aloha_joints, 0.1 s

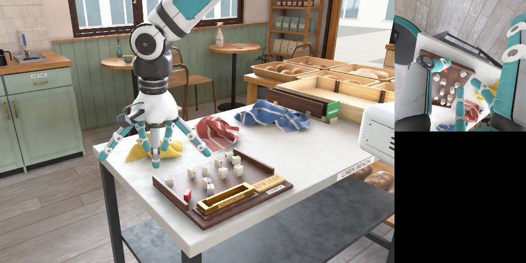R joints -56 46 84 -6 46 72, 436 515 158, 10 1 -99, 97 -22 10, 55, tips 0 -43 147, 113 -36 129, 19 26 147, -19 26 147, -112 -36 129. Torso joints 794. Base. Camera -239 643 489, 87 -30 -39, -33 -94 -2
[-0.969, 0.800, 1.465, -0.107, 0.806, 1.258, 0.35, 0.000, -0.043, 0.147, 0.113, -0.036, 0.129, 0.019, 0.026, 0.147, -0.019, 0.026, 0.147, -0.112, -0.036, 0.129, 0.794, 0.000, 0.000, 0.000]

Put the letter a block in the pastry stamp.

[-0.882, 0.920, 1.365, -0.052, 0.819, 1.134, 0.25, 0.000, -0.032, 0.146, 0.112, -0.036, 0.130, 0.015, 0.021, 0.146, -0.015, 0.021, 0.146, -0.112, -0.036, 0.130, 0.794, 0.000, 0.000, 0.000]
